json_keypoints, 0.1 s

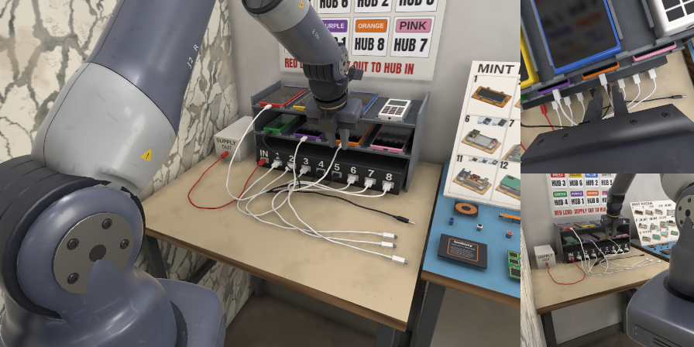R 589 -309 127, 37 -19 -91, -46 -89 0, 20. Base. Camera -161 -204 471, 87 10 -49, 7 -100 -7
{"arm": {"points": [545.5, -285.9, 236.0, 598.6, -291.6, 126.7, 580.2, -326.8, 126.9]}, "base": [0.0, 0.0, 0.000]}

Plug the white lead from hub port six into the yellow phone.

{"arm": {"points": [524.8, -270.3, 241.2, 576.4, -283.2, 131.9, 553.4, -315.5, 132.0]}}
